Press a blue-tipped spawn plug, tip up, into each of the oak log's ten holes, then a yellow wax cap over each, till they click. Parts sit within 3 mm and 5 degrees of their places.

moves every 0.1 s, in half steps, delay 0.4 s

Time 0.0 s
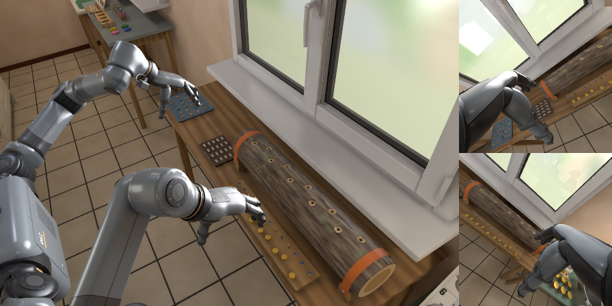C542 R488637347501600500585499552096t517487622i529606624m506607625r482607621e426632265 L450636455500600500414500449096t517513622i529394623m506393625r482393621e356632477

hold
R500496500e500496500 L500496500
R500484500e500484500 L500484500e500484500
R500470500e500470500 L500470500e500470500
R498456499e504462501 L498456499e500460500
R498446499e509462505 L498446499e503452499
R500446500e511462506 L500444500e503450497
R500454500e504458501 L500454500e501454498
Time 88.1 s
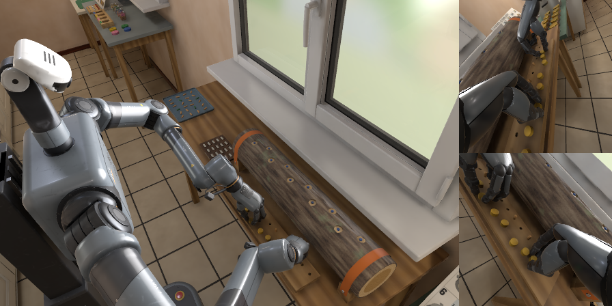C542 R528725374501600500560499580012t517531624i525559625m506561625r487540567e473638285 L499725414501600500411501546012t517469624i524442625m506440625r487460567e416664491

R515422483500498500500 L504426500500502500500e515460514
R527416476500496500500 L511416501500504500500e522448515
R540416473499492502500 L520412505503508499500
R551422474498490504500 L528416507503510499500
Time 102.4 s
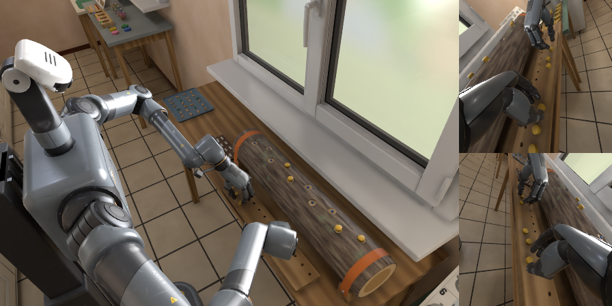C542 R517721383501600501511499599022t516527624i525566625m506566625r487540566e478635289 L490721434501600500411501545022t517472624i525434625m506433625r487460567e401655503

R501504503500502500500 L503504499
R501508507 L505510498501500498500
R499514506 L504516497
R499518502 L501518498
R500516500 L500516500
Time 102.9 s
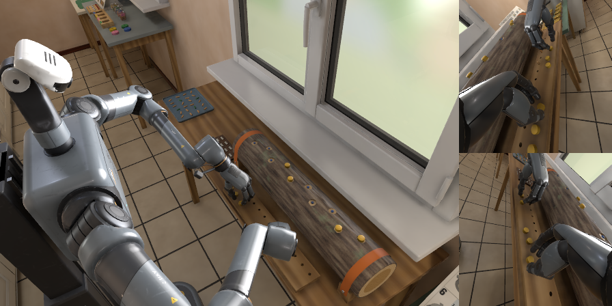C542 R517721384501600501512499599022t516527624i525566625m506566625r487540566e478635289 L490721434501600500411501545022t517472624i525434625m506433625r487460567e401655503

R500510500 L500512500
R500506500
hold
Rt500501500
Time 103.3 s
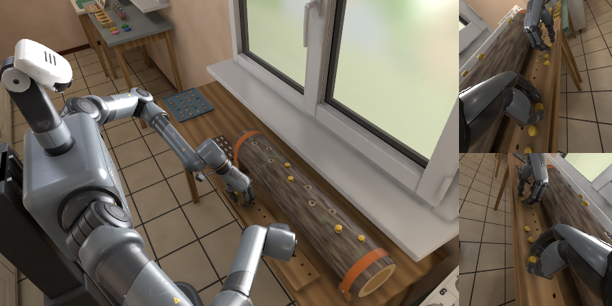C542 R517724384501600501512499599022t516527624i525566625m506566625r487540566e478637290 L490724434501600500411501545022t517472624i525434625m506433625r487460567e401657502

Rt500505500i500496500m500497500 Lt500498500i500503500m500503500
Rt500507500i499494500m500494500 Lt500496500i500505500m500505500
Ri499494500 Lt500495500i500505500m500505500
Rt500508499i499494499m500494499 Lt500495500i499506500m500505500
Ri499494499m500494499 Lt500495500i499505500m500505500
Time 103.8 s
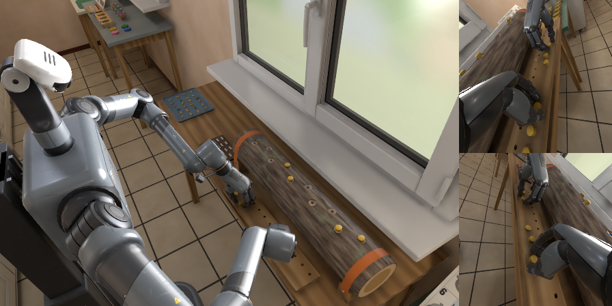C542 R517725384501600501512499599022t516527624i525566625m506566625r487540566e478638290 L490725434502600500411501545022t517472624i525434625m506434625r487460567e401658502

Rt501503499i500498499m500499499 Lt500497500i499506500m500505500
Rt501507498i500498499m500498499r500500499 Lt500497499i500502499m500501499
Rm500499499r500500497 Lt500495499i500502499m500501499r500500498
R500500500 Lt500495498i500501499r500500497
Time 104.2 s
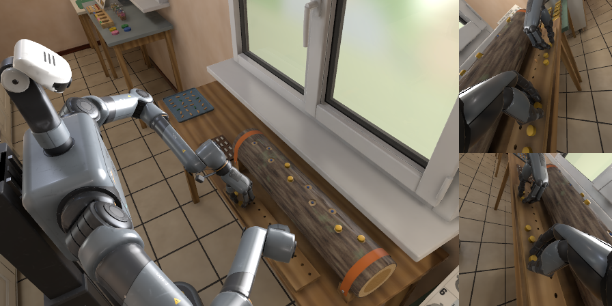C542 R517725384501600501512499599012t516531624i525559625m506560625r487540566e478638290 L490725434501600500411501545013t517469624i525440625m506439625r487460567e401658502

R500490500r500500497 L499492502
R500474500 L500480500r500500497
R503452499 L500460500
R504436497500502500500 L500444500
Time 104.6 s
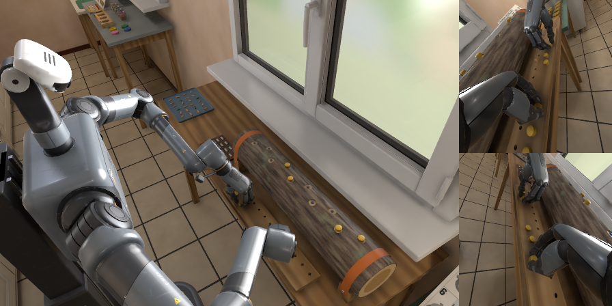C542 R517725384501600501512499599011t516532624i525559625m506560625r487540564e478638290 L490725434501600500411501545012t517469624i525442625m506440625r487460566e401658502

R510418494 L503426504
R519410494499502502500t500505499r500501499 L505418507500502500500
R533410496499504502500 L512414512500504500500
R547416500498508504500 L518416518500504500500
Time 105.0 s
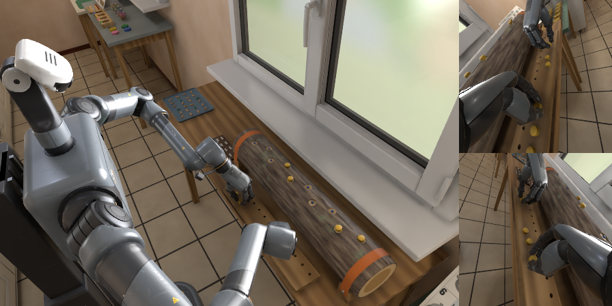C542 R517718384501600501512499599011t517532624i525560625m506560625r487540562e477633288 L490719434502600500411501545011t516468623i525441625m506440625r487460562e401654504

R563430508498508504500 L534424526501506498500e516444508
R576446517498508504500e532504531 L550436534503506499500e526448502
R585464526498508504500 L562454541501506498500
R592472531499508502500 L569466545501506498500
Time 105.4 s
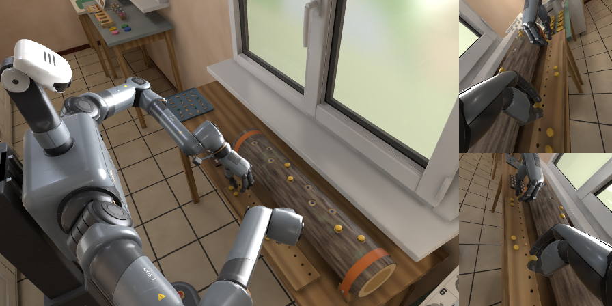C542 R522699383501600500515499599011t516532624i525559625m506560625r487541562e476624287 L492702436502600500412502547011t516468623i525441625m506440625r487460562e402644507

R591478533499510502500 L571474546501504498500
R588484534497510501500 L570480543501504498500
R575496532498508499500 L560494536501506498500
R561506530498508499500 L549508528502506496500
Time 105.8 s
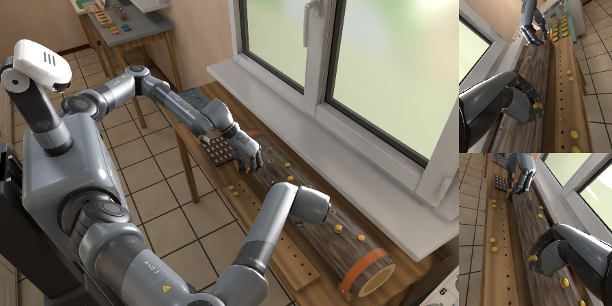C542 R539688387498600500521501598011t516532624i525559625m506560625r487541561e485627296 L503690443503600501414502551011t516468623i525441625m506440625r487460562e408635506

R536518518 L527518518
R514520507 L508518506
R503514499 L498512499
hold
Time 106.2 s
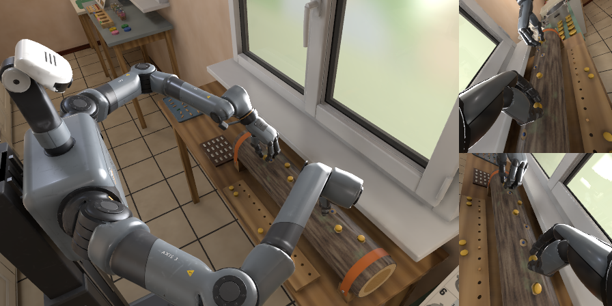C542 R556686394496600499527502596011t516532624i525559625m506560625r487541561e493633309 L517687452504600501416503554011t516468623i525441625m506440625r487460562e415635503

L498500499
R500502500500502500500 Lt502496499r500499499
hold
R498500499
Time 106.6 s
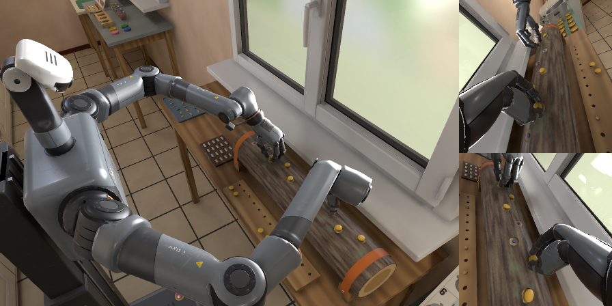C542 R560689396496600499529502596011t516532624i525559625m506560625r487541561e494634311 L519690453505600502417503555011t516468623i525441625m506440625r487460562e415636502

hold
hold
R500500500 L500500500
R499504502 L502502501
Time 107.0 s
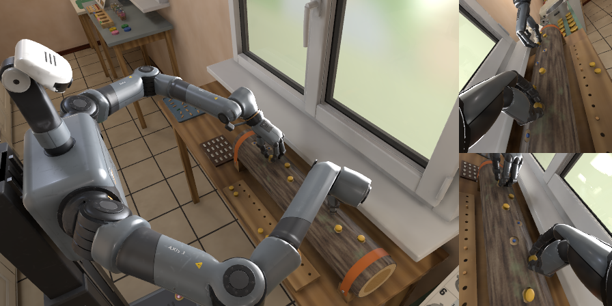C542 R560689396496600499530502595011t516532624i525559625m506560625r487541561e493634311 L519690453505600502417503555011t518468623i525441625m506440625r487459561e415636503

R499506502 L503504499t499496500i500503499m500503499
L500504500
hold
R500500500
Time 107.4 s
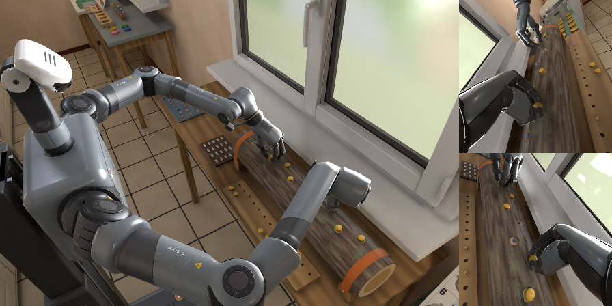C542 R560689395496600499530502595011t516532624i525559625m506560625r487541561e493635311 L519690453505600502417503555011t518468623i525441625m506440625r487459561e415636502

L500500500
hold
Rt501504499i500498500 Lt501497499i500501500m500501499
Rt500501500i500499500m500499500 Lt500499500
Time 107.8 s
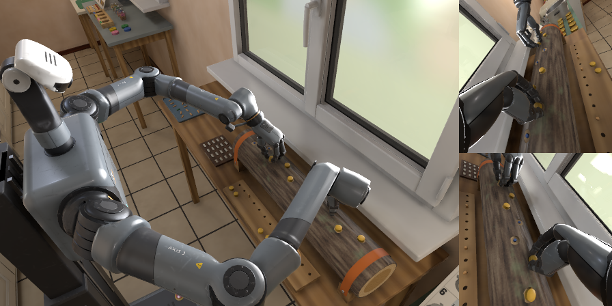C542 R560690395496600499530502595011t516532624i525559625m506560625r487541561e493635311 L520691453505600502417503555011t516469624i525442625m506440625r487459561e416636502

Rt500499500i500501500m500501500 Lt500501500i500499500m500499500
Rt500499500m500502500 Lt500501500i500499500m500499500
Rt500498500i500502500m500502500 Lt500502500i500498500m500498501
Rt500497500i500503500m500503500 Lt500503500i500497500m500497500
